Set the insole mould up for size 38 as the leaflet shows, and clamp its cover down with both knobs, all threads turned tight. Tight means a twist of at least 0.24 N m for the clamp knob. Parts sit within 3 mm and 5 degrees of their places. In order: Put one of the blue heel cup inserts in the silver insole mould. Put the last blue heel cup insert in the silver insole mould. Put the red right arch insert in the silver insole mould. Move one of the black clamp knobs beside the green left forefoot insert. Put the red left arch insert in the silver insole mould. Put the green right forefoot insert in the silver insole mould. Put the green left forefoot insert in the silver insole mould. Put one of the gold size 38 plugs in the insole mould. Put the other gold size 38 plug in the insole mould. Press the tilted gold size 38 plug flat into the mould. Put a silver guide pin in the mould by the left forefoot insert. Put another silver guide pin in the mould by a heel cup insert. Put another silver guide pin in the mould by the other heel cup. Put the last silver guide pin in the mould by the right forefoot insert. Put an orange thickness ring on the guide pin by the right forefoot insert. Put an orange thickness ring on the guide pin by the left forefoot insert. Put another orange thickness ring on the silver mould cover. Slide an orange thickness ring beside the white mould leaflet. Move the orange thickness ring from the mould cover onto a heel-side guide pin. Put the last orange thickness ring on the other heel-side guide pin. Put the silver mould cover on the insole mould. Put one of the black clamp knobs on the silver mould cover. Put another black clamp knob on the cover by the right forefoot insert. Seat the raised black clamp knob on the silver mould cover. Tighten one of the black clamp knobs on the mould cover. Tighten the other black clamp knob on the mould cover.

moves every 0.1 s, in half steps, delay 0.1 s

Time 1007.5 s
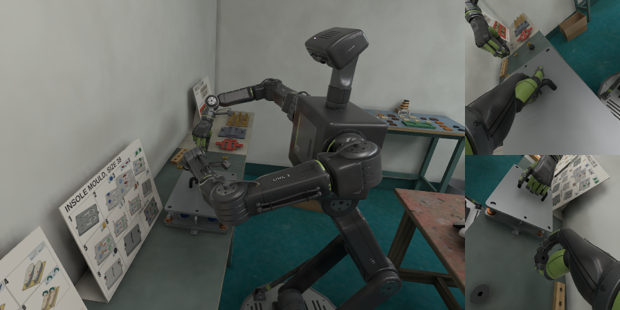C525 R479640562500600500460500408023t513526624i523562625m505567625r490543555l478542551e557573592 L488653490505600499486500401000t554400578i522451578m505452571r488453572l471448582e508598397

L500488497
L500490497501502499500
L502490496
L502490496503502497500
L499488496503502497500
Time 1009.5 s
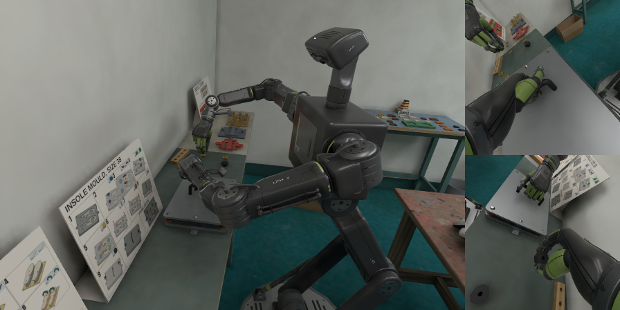C525 R479640562500600500460500408023t514526624i524562625m505566625r490543555l478542551e557573592 L487661489509600499483500401000t554400578i522451578m505452571r488453572l471448581e509602399

L503504497m500500499e501510507
R503496497 L503506497i500500499m500500499r500500499e500506508
L503506497500500500500e498504510
Li500500499m500500499e498500507
Lt503501501r500500499
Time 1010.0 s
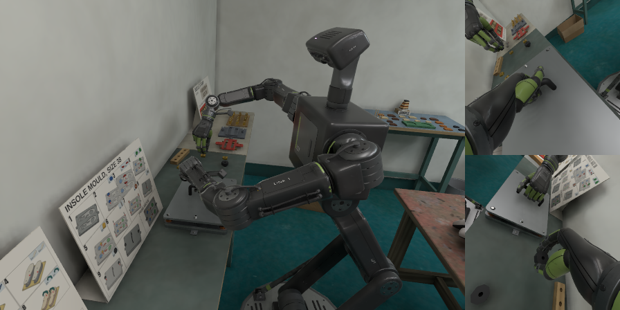C525 R479639562500600500460500408023t514526624i524562625m505566625r490543555l478542551e557573592 L487662489509600500483501401000t554400577i522452576m505452570r488453571l471449581e509604400

Lt506502501
Lt508503502i500500499m500500499
L502498496t508504502
L502490496
L502480496
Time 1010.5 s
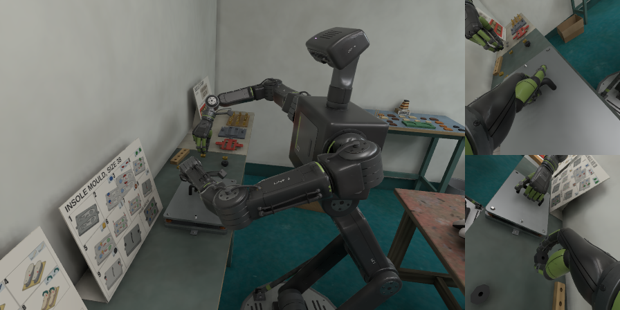C525 R479640562500600500460500408023t514526624i524562625m505566625r490543555l478542551e557573592 L487662489509600500484501401000t563403579i522452575m505452568r488453570l471449581e509603399

L503472497
L503458503t498499500m500500499
L503452503t496498499r500500499
L503458500
L501464499t496498499
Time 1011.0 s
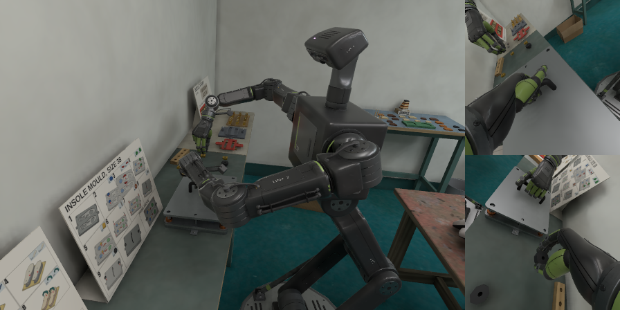C525 R479640562500600500460500408023t514526624i524562625m505566625r490543555l478542551e557573592 L487657489509600499483500401000t561403579i522451576m505452569r488453571l471448581e508601399

L500470500t496498499
L503476500
Rt507536485 L503482500t497499500
hold
L501486499
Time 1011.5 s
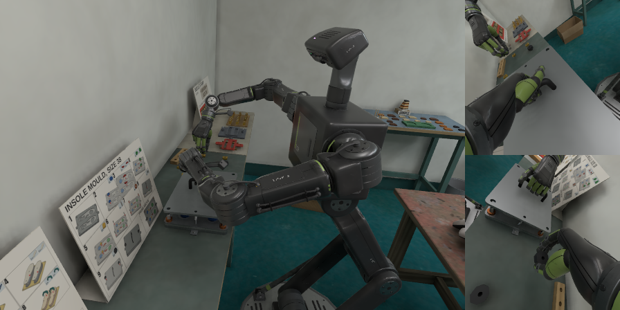C525 R479640562500600500460500408023t515526624i524562625m505566625r490543555l478542551e557573592 L487654489509600499483500401000t556401578i522451576m505452569r488453571l471448581e508599398

hold
hold
hold
hold
hold
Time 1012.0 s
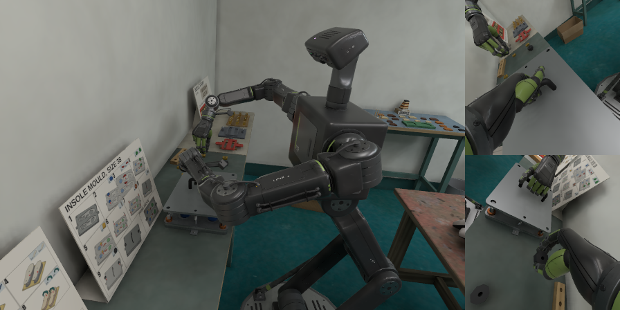C525 R479640562500600500460500408023t516526624i524562625m505566625r490543555l478542551e557573592 L487654489509600499483500401000t556400579i522451576m505452569r488453571l471448581e508599398

hold
Rt503536485
hold
hold
hold
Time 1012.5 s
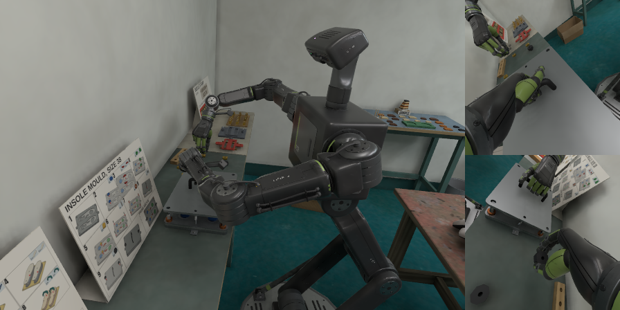C525 R479640562500600500460500408023t516526624i524562625m505566625r490543555l478542551e557573592 L487654489509600499483500401000t556400579i522451576m505452569r488453571l471448581e508599398

hold
L503488497
hold
hold
hold
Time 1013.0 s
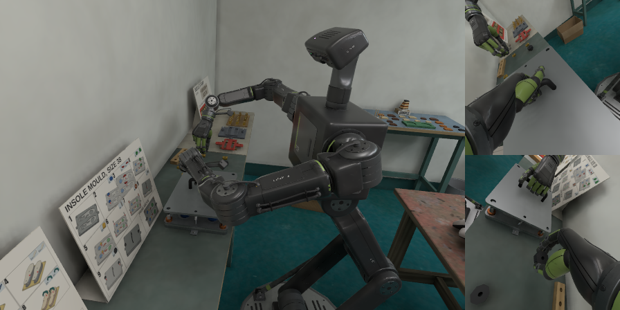C525 R479640562500600500460500408023t516526624i524562625m505566625r490543555l478542551e557573592 L487654489509600499483500401000t556400579i522451576m505452569r488453571l471448581e508599398

hold
L503488497
hold
L503490497
L503490497
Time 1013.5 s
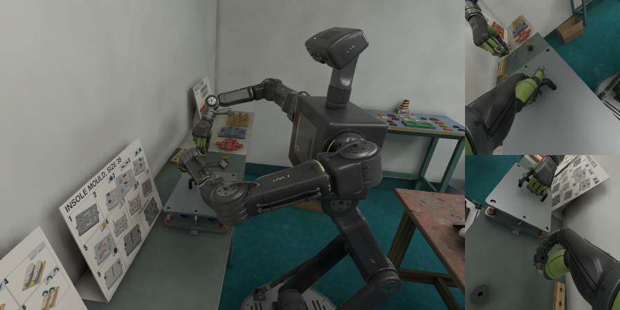C525 R479640562500600500460500408023t516526624i524562625m505566625r490543555l478542551e557573592 L487654489509600499483500401000t556400579i522451576m505452569r488453571l471448581e508599398

L503490497
L503490497
L503490497
Rt502536485 L503492497e495496507
L501494499e497500508
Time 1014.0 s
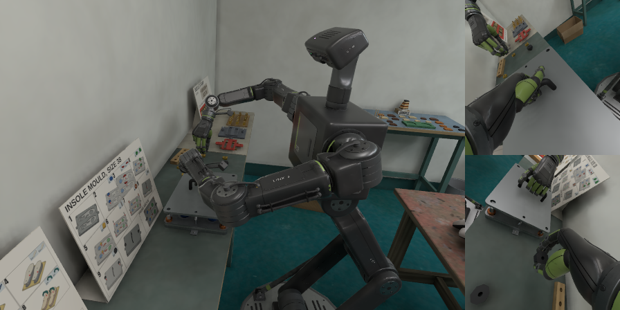C525 R479640562500600500460500408023t515526624i524562625m505566625r490543555l478542551e557573592 L488654488509600499483500401000t556400579i522451576m505452569r488453571l471448581e508600398

L501496499e498502507
L503496497e498504507
L503498497e498504507
L503498497e498500504
L501498499e498502507
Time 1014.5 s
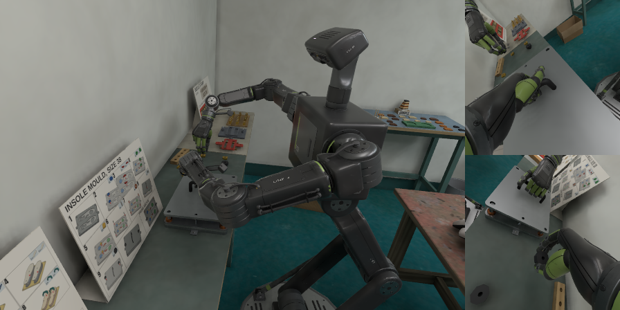C525 R479640562500600500460500408023t514526624i524562625m505566625r490543555l478542551e557574592 L487657488510600499483500401000t556400579i522451576m505452569r488453571l471448581e508601398

L501498499e498502507
L501500499e500504506
L503500497e500506506
L503502497e500506506
L501504499e501508507
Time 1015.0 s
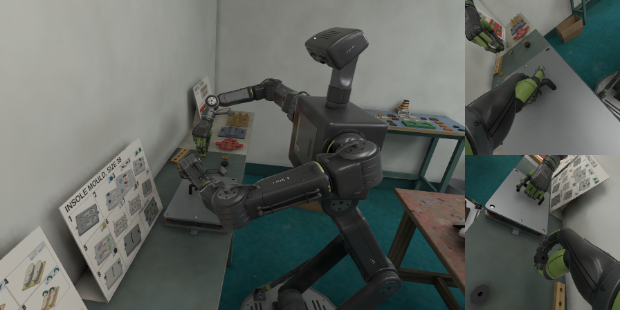C525 R479640562500600500460500408023t514526624i524562625m505566625r490543555l478542551e557574592 L487660488510600499483500401000t556400579i522451576m505452569r488453571l471448581e509602398

Rt505536485 L503504500e499508511
L503502500e500506508
L501498499e498500504
L503494497e498500504
Le500500506
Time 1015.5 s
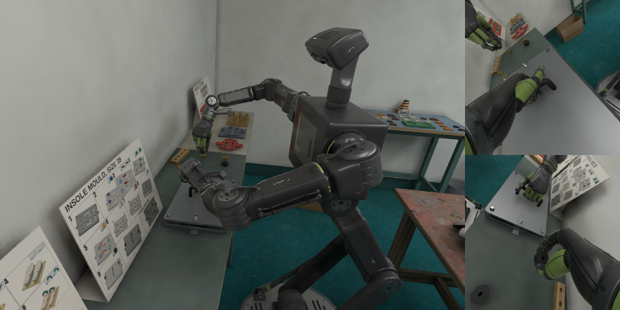C525 R479639562500600500460500408023t514526624i524562625m505566625r490543555l478542551e557574592 L487663489509600499483501401000t556400579i522451576m505452569r488453570l471449581e509604399

hold
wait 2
L503504497500500500500t501500500i500499502m500500503r500500503l500499501
Lt504502500i500492515m500494522r500496516l500497503
Lt505502501i501476526m500476537r499482528l498488508
Lt505502501i501471524m500469533r499475527l498485508
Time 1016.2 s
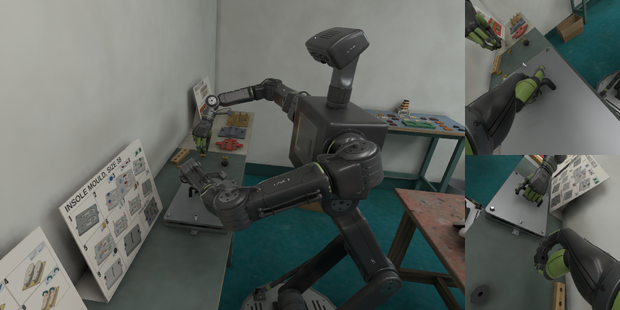C525 R479639562500600500460500408023t514526624i524562625m505566625r490543555l478542551e557573592 L488664489509600499483501401000t558401579i522447586m505450584r488451582l471446584e510604400

L502500496t505503501m500475517
Lt504503501i500489504m500487506r500489506l499494502
Lt504502500m500490503r500491503
Lt501500500m500490504
Lm500491504
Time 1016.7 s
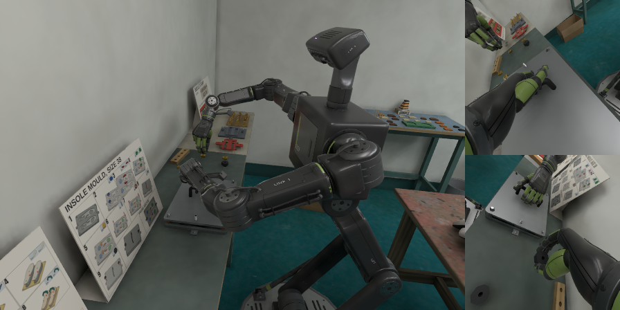C525 R479639562500600500460500408023t514526624i524562625m505566625r490543555l478542551e557573592 L487663488509600499484501401000t565405580i523420605m505421609r487426605l468432591e510604399

Lm500492504
hold
Lm499493503
L504506502
L505506506m499494503
L505502509
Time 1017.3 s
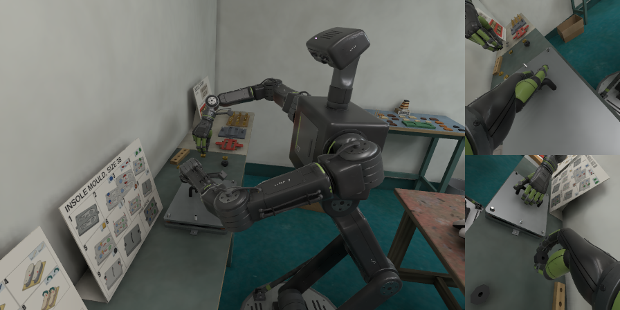C525 R479639562500600500460500408023t514526624i524562625m505566625r490543555l478542551e557573592 L487663489509600500484502401000t565404580i523420605m505415610r487422605l468432591e510604399

L505498512m500495504
L504488510
L504474504m501498502e491480508
Rt506536485i497481492 L504462499m501501500
L503458497m500505498
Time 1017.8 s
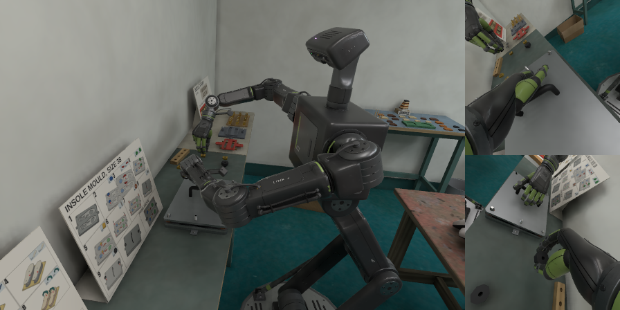C525 R479640562500600500460500408023t514526624i524562625m505566625r490543555l478542551e557573592 L488660492509600499483501401000t564404580i523420605m504410614r487422605l468432591e509602401

L503454494m500505497
L503448494
L500438479
L494426452500500503500
L487434420e501462432
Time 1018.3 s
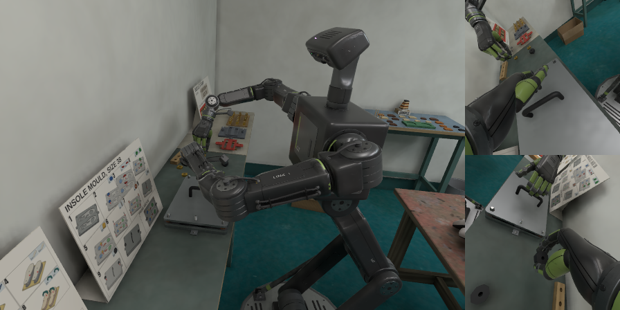C525 R479639562500600500460500408023t515526624i524562625m505566625r490543555l478542551e557573592 L488647490509600499483501401000t564404580i523420605m505416611r487422605l468432591e507596398

L484460396500500503500e511476417
L482484382500502503500e523492412
L481494380500502503500e530498414
L481498380500500503500e534498418
L481498380500500503500e538498423
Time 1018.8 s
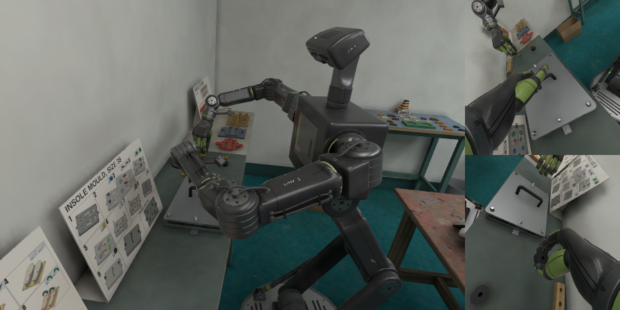C525 R479639562500600500460500408023t515526624i524562625m505566625r490543555l478542551e557573592 L483638463505600499483500401000t564404580i523420605m505416611r487422605l468432591e511591375

L479498379500500503500e542496427
L479498379501500504500
L481500377
L482500379500500503500
L480498386
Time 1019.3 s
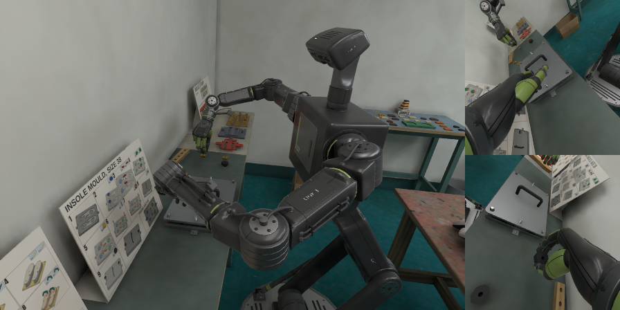C525 R479639562500600500460500408023t515526624i524562625m505566625r490543555l478542551e557574592 L476638427502600501483501401000t564404580i523420605m505416611r487422605l468432591e525590353

L482498397500500503500e527486467
L487498414e520488477
L490498439
L495498462
hold
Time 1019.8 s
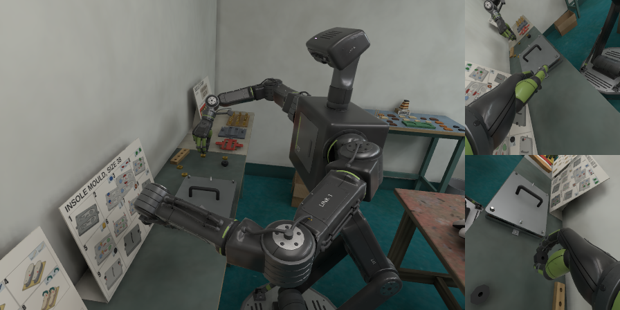C525 R479639562500600500460500408023t515526624i524562625m505566625r490543555l478542551e557573592 L472638406500600501483501401000t564404580i523420605m505416611r487422605l468432591e530589348

L502498496
hold
hold
R503496470500502500500
R502498436500506500500
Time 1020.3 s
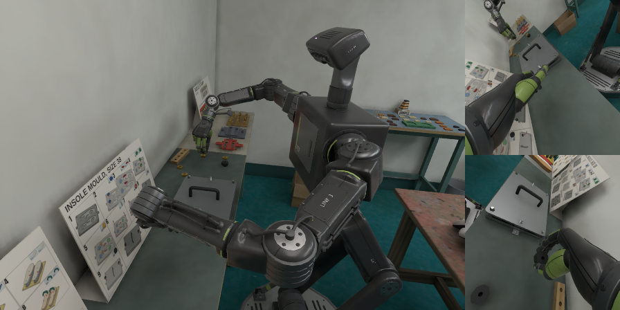C525 R479639562500600500460500408023t515526624i524562625m505566625r490543555l478542551e557573592 L471638404500600500483500401000t564404580i523420605m505416611r487422605l468432591e530589347

R501498402500510503500
R500496381500514503500
R502496371499516501500
R502498368499518501500
R502498368499522501500e439484477
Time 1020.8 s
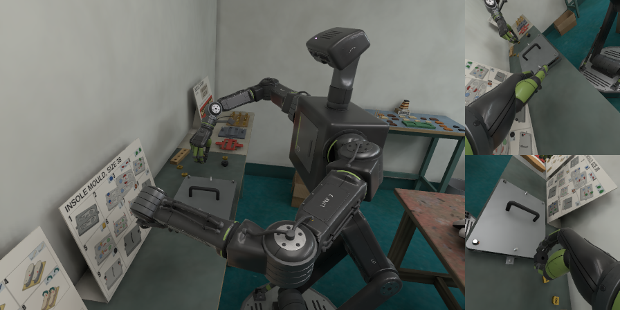C525 R479640533500600500450500414023t515526624i524562625m505566625r490543555l478542551e553573591 L471638404500600500483500401000t564404580i523420605m505416611r487422605l468432591e530589347

R501498367499522501500e422476468
R502496368499522501500e412478456
R502498368499522501500e404482444
R502498368499524501500
R502496368499522501500
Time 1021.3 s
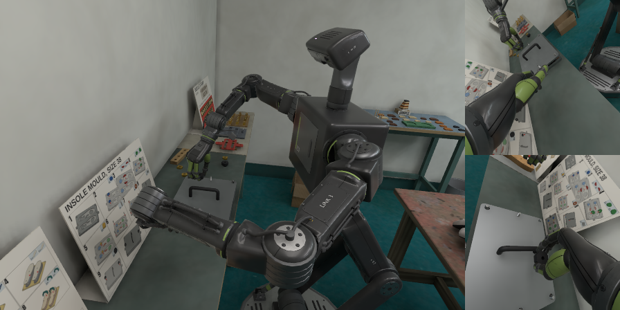C525 R478640499500600501434500425023t515526624i524562625m505566625r490543555l478542551e532568581 L471638404500600500483500401000t564404580i523420605m505416611r487422605l468432591e530589347

R502498368499522501500
R502502371497520500500e409516396
R503512384497518500500t504536485m500483492e423518397
R502522401499514501500
R503532438499508501500
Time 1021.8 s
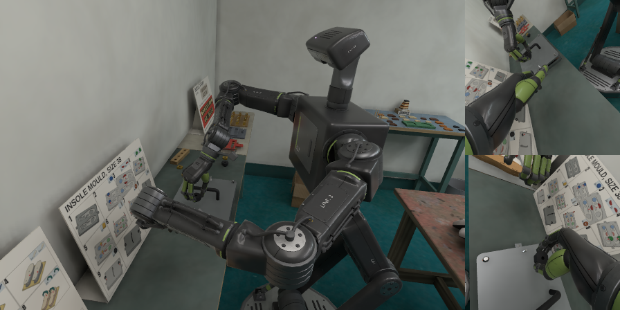C525 R478642465500600500422500438023t515526624i524562625m506566625r490543555l478542551e507571556 L471638404500600500483500401000t564404580i523420605m505416611r487422605l468432591e530588347

R504538475500504500500
R503524497
hold
R500498503499500501500
R501498501
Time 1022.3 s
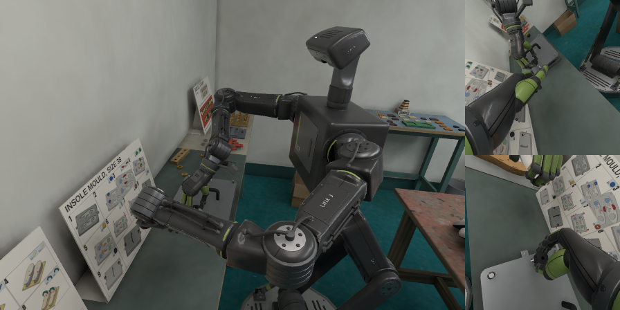C525 R478648460500600500420500440023t515526624i524562625m506566625r490543555l478542551e502577547 L472638404500600500483500401000t564404580i523420605m505416611r487422605l468432591e530588347

hold
hold
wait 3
R500498506
hold
hold
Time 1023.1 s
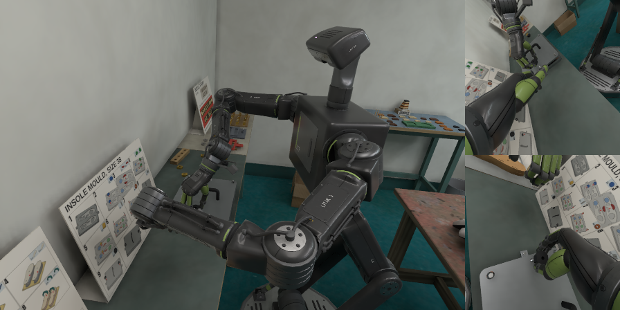C525 R478648460500600500420500440023t515526624i524562625m506566625r490543555l478542551e502577548 L471638404500600500483500401000t564404580i523420605m505416611r487422605l468432591e530588347

hold
R503504497t504533487i496482493m500485494
R504508496t503527491i497486495m500488495
R504510496t502523493i498488496m500490496
R503508500t502520495i498490497m500492497
R501508501t502518495i498491497m500493497
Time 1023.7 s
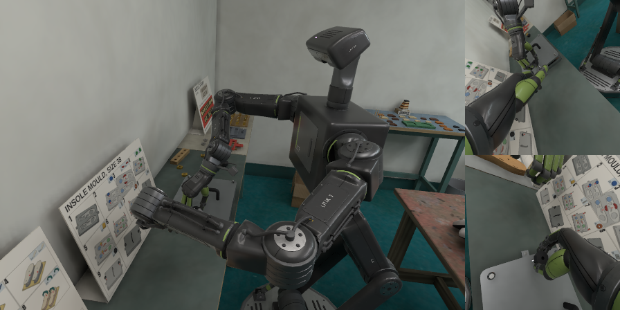C525 R478650459500600500420500440024t515525624i523562625m506566625r490543555l478542551e502579547 L471638404500600500483500401000t564404580i523420605m505416611r487422605l468432591e530588347

R503508503t502516496i499492498m500493498
R504510502t502515496i499493498m500494498
R504516502t502514497
R503520503t502513497
R503520503i499494498e497504494
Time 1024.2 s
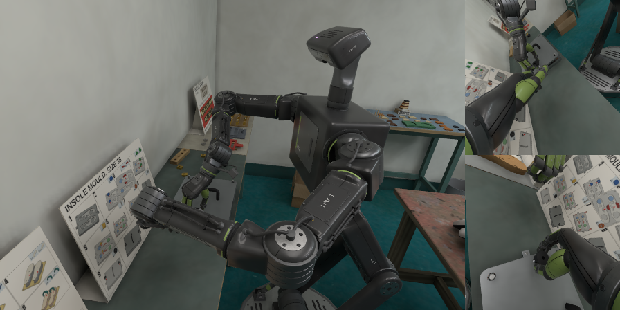C525 R478652459499600500420499440025t514525624i523562625m507567625r490543555l478542551e502580547 L472638404500600500483500401000t564404580i523420605m505416611r487422605l468432591e530588347

R501512501t500512497i500496499e497502494
R501502501t500505499i501498500
Rm499498500
Rt500498501i501500500m500500501r500500501
Rt499498501i500500501m500500501r500499502l501499501
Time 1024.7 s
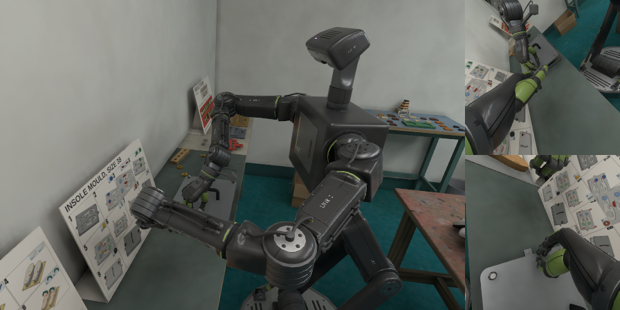C525 R478655459500600500420500440006t516537622i523556624m506560623r490543555l478542551e502581546 L471638404500600500483500401000t564404580i523420605m505416611r487422605l468432591e530588347

Rt500500501i500499500m500499500
Rt500503500i499497500m500498500
Rt499500502i500498501m500498502r500498509l500498507
Rt499495502
Ri501497501m500497501
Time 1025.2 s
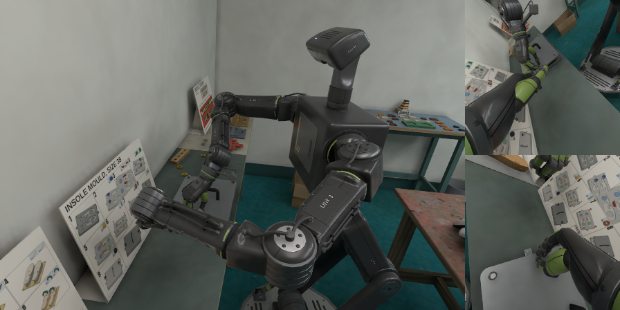C525 R478655459500600500420500440005t516536623i523554625m506559624r490541560l479540554e502581546 L471638404500600500483500401000t564404580i523420605m505416611r487422605l468432591e530588347

Ri501496500m500495500
Rm500494500l501500501
R501488501m500495500
R503474500t501506499i499498499m500499499
R504468502t501511497i498496498m500498497r500500498l500500498
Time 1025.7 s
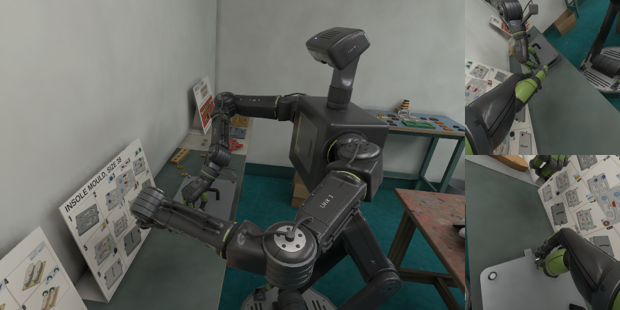C525 R478654459500600500420500440005t515532625i524550625m506553626r490540566l479539560e502581546 L471638404500600500483500401000t564404580i523420605m505416611r487422605l468432591e530589347

R503472503t501514496i498495498m500497497r500500497l501500497
R503484503r500500497
R501492501t500500502i501502501m500499502r500500502l500500502
Rt500500502
Rt500502501
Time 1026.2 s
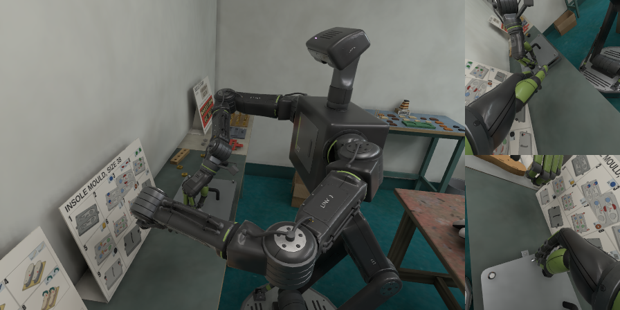C525 R478649459500600500420500440000t515540623i523549625m506550624r490540564l479539558e502578547 L472638404500600500483500401000t564404580i523420605m505416611r487422605l468432591e530588347

Rt500502500i500499500
Rt501506498i499497499m500497499r500500499l500500499
Rt501510497i498495498m499495498r500500497l501500497
Rt501507498i499497499m500497499
Rt500504499i500499499m500499499r500500497l501501497
Rt500503499r500500497
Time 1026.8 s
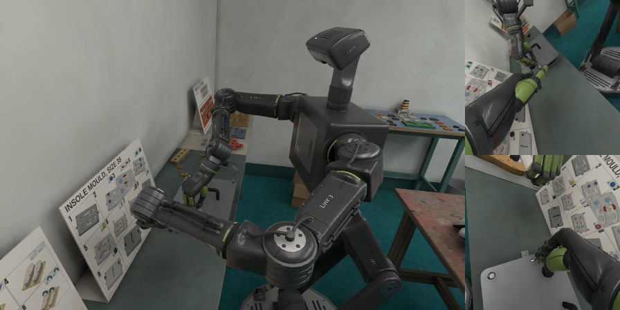C525 R478649459500600500420500440000t515542624i523550625m506549625r490540564l479539557e502578547 L471638404500600500483500401000t564404580i523420605m505416611r487422605l468432591e530588347

Rr500501498l500501499
hold
R503488500t500504499r500501499
R501472501
R498446504
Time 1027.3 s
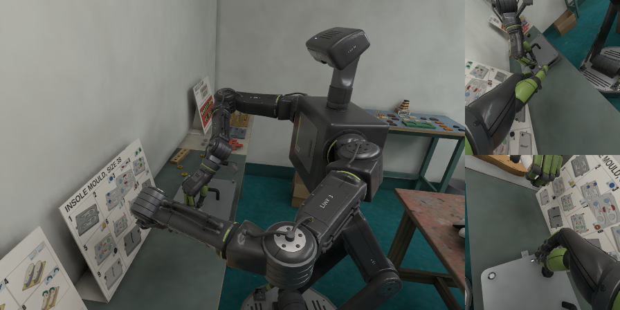C525 R478647459500600500420500440000t515542624i524551625m506550625r490541561l479540555e502577547 L471638404500600500483500401000t564404580i523420605m505416611r487422605l468432591e530589347

R498422507l500500499e505446509
R492408521e513434518
R481402539
R472424558
R464460573501500499500
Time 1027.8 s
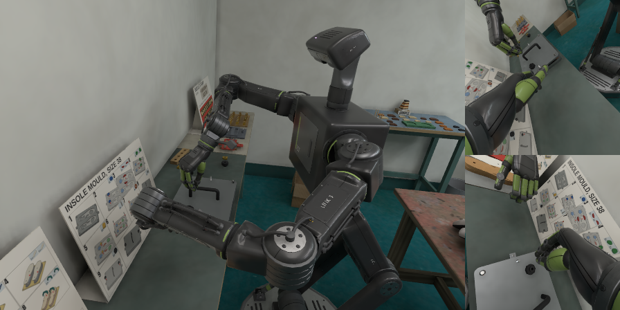C525 R475626465499600500420499440000t515542624i524551625m506550625r490541561l478540555e506564553 L472638403500600501483501401000t564404580i523420605m505416611r487422605l468432591e530588347

R465488572
R473498554
R484500533
hold
R501498501
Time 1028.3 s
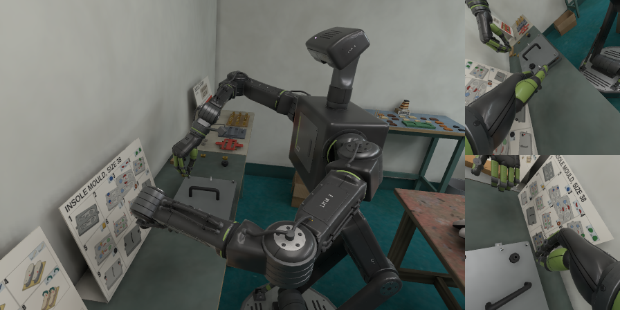C525 R468623479500600500420500440000t515542624i524551625m506550625r490541561l478540555e513562564 L471638404500600500483500401000t564404580i523420605m505416611r487422605l468432591e530588347

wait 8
R503498500
hold
hold
R505520493500490500500t500503499i499498500
R509544486500476500500t500495500i501506501m500507500r500500501l501500501
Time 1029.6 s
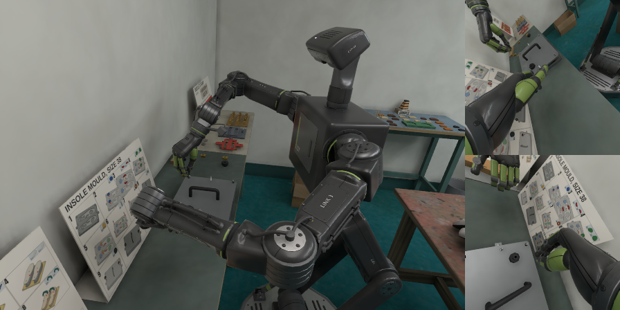C525 R468623478500600500420500440000t515542624i524551625m506550625r490541561l478540555e513562564 L471638404500600500483500401000t564404580i523420605m505416611r487422605l468432591e530588347

R511570479500456500500t500482500i501518501m501517501r500499503l501499503e486528488
R513584475499442501500t500476501i501522501m501521501r500499505e483530481
R513584475499444501500t500479500i500520500m500520500l500499503e479538473
R511574479500452500500i499512499
R509556486499468499500l500500502
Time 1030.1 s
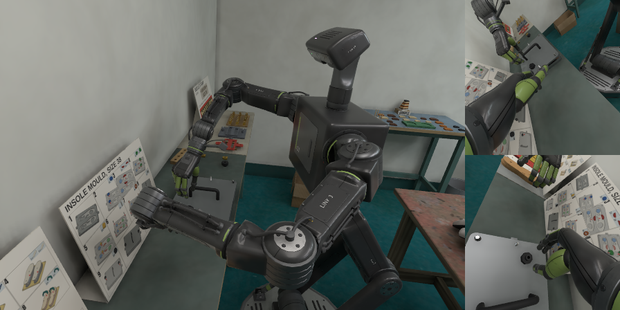C525 R470642473500600501449501414038t515520625i525573627m507572626r490540565l479539558e510570560 L471638404500600500483500401000t564404580i523420605m505416611r487422605l468432591e530589347

R507540493499484501500
R504520496
R503504500
hold
hold
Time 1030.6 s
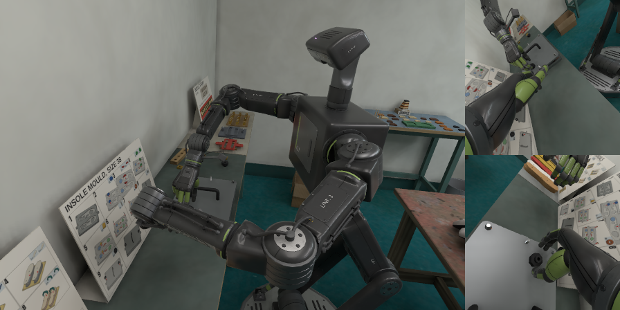C525 R471651471500600500463500407048t515515625i524578626m507578625r490540566l479539560e507575557 L472638404500600500483500401000t564404580i523420605m505416611r487422605l468432591e530588347

hold
R500512503t500507500i500495500m500495500
R500526503
R501530501t500506500i500495500m500495500
R501526501499500499500t500505500i500494500m500495500
R503516500t500504500i500494500m500495500
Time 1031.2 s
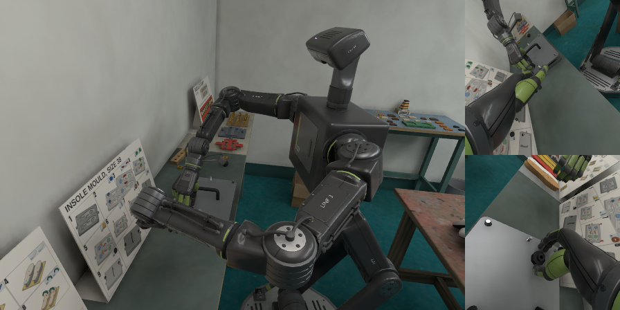C525 R471655471500600500463500407037t515521625i524573626m507573625r490540566l479539560e507578557 L471638404500600500483500401000t564404580i523420605m505416611r487422605l468432591e530588347

Rt500504500i500494500m500495500
Rt500505500i500494500m500495500
Rt500501500i500494500m500499500
Rt500503499i500499499m500499499
R503506503t500509498i499498499m499497499r500500499l500500499
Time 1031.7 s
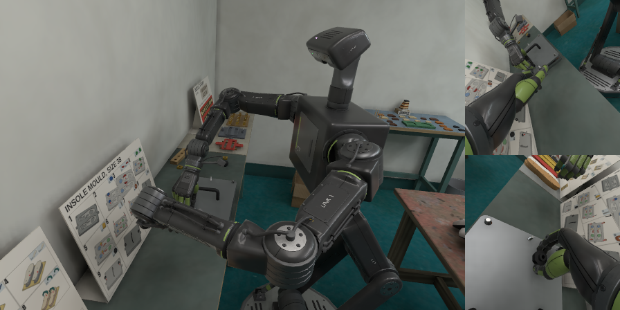C525 R471657471500600500463500407029t515522625i524566626m507567626r490540566l479539560e507579556 L472638404500600500483500401000t564404580i523420605m505416611r487422605l468432591e530589347

Rt501512498i499497499m499495499r500500497l501500497
Ri499496499m500496499
Rr500500497l501501497
R503502500r500500497l501500497
R503486500t500510498r500500497l500500498
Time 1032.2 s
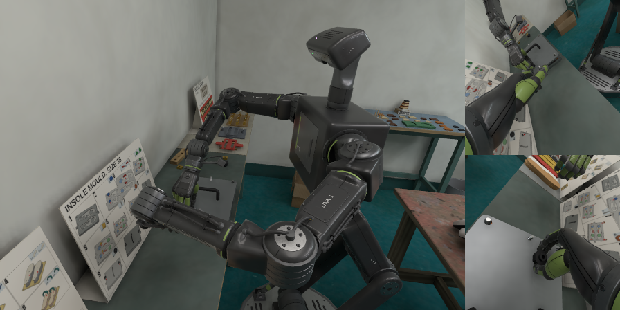C525 R471657471500600500463500407028t515523625i524565625m506566625r490540563l479539557e507579556 L472638404500600500483500401000t564404580i523420605m505416611r487422605l468432591e530589347

R504462499r500500497l500500498e501478504
R508426490500502500500t500509498r500500497l500500498e500458503
R517412477501504501500t500507499i500497500r500501498l500501498e499452499
R532444455e488470481
R543494443500502500500r499502500l500501500e479498465
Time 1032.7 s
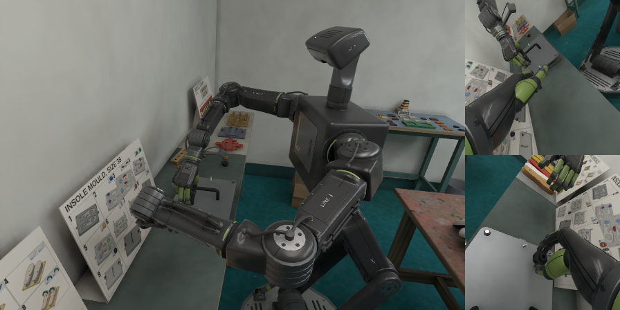C525 R473643467500600500461500408028t515524625i524566626m507567625r491540558l479540553e506571555 L471638404500600500483500401000t564404580i523420605m505416611r487422605l468432591e530589347

R531524456i499497499e480512466
R514538482
R503526497
hold
hold
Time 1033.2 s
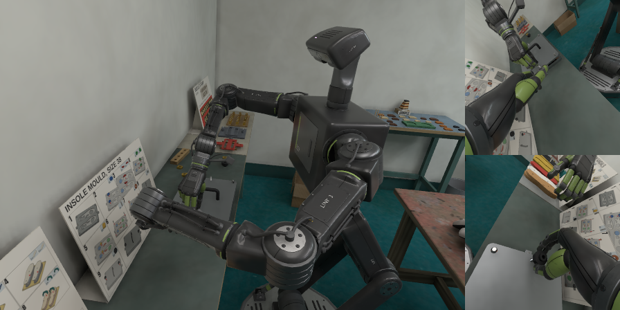C525 R478649460500600500461500408028t514523625i524565626m507567625r490542558l478541553e504574551 L471638404500600500483500401000t564404580i523420605m505416611r487422605l468432591e530588347

hold
hold
hold
hold
R504502499t501509498
R506504495i500496499
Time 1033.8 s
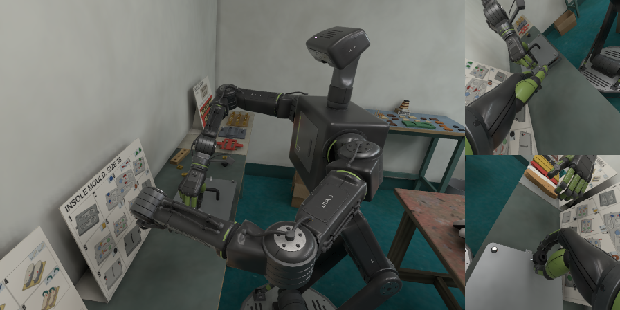C525 R478649460500600500461500408028t514523625i524565626m507567625r490542558l478541553e504574551 L471638404500600500483500401000t564404580i523420605m505416611r487422605l468432591e530588347

R504506496m499495498r500501499l500500499
R503506500t501509498i499496499l500501499
R503508500r500501499
R503510500
R503510500
